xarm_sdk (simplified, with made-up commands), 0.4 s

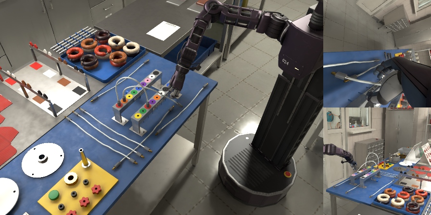R 571 -291 120, 21 -35 -91, 67 73 -12, 40, tips 12 13 104, 20 66 106, 6 66 105, -8 33 55, -18 33 50. Base. Camera 1190 497 1077, -39 -56 -73, -82 57 0
arm.set_servo_cartesian([571.5, -291.0, 119.6, -172.3, 23.1, 140.4])
arm.set_gripper_position(422)
arm.move_thumb(12.2, 13.0, 104.0)
arm.move_index(20.2, 65.8, 105.6)
arm.move_middle(5.6, 65.6, 105.1)
arm.move_ring(-8.3, 33.3, 55.4)
arm.move_little(-18.2, 32.9, 50.2)
base.move(0.0, 0.0, 0.0)

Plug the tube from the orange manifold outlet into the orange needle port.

arm.set_servo_cartesian([566.9, -287.4, 112.3, -172.4, 24.5, 141.9])
arm.move_thumb(12.3, 12.8, 104.1)
arm.move_index(20.2, 65.9, 105.6)
arm.move_middle(5.6, 65.1, 105.1)
arm.move_ring(-8.6, 33.4, 54.8)
arm.move_little(-18.1, 32.9, 50.3)
